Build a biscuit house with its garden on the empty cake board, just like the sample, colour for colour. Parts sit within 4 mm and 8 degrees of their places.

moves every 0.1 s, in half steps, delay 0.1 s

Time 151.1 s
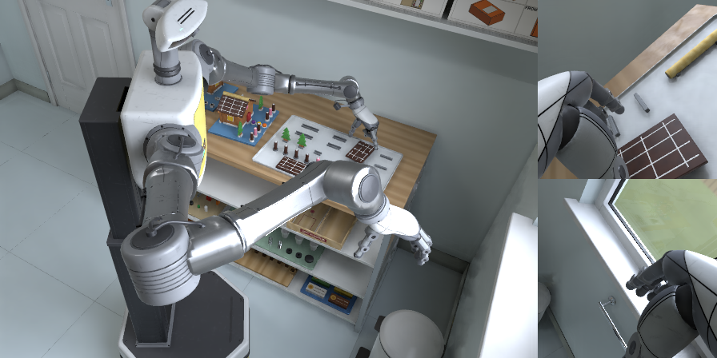C544 R569693404500600500600500503104t509490633i525612635m507613635r489613631e464650361 L606798624501600499419502559073t509510633i517389634m507453582r489457571e500736631

hold
Lt500497501i499503501
L500504500497500503500t501492501i499508501
L501512501491500508500
L503518500488502511500t501495500i500504500
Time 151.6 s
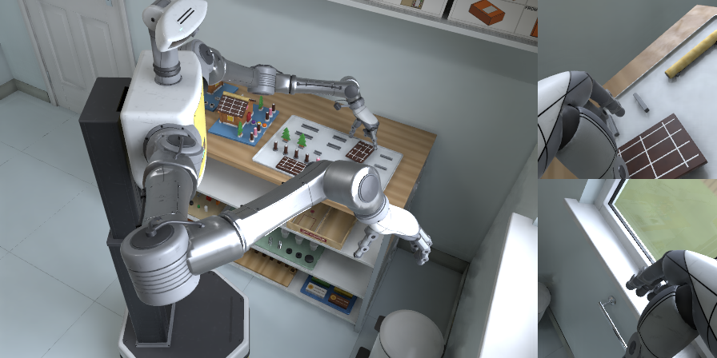C544 R569693404500600500600500503104t509490633i525612635m507613635r489613631e464650361 L606799624500600497419501559065t510505634i516395636m507453580r489457571e501736630

L503524497490502510500t500497501i501503501
L501522499491500508500t500499500i501500500
L499516499494500505500
L497508500i500499499
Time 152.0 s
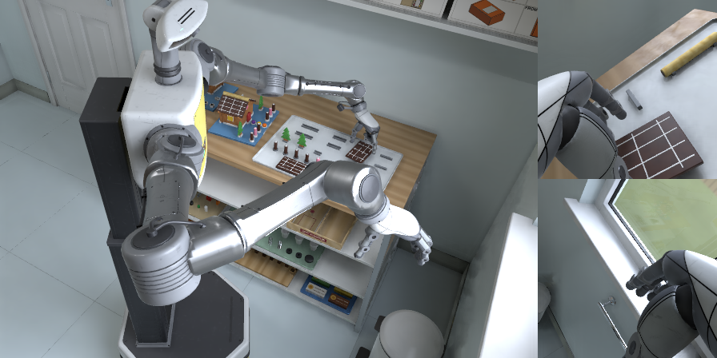C544 R570693404500600500600500503104t509490633i525612635m507613635r489613631e464650361 L607804623493599489420500559060t510501634i517397636m507453580r489457571e509733625

hold
hold
hold
L497514500
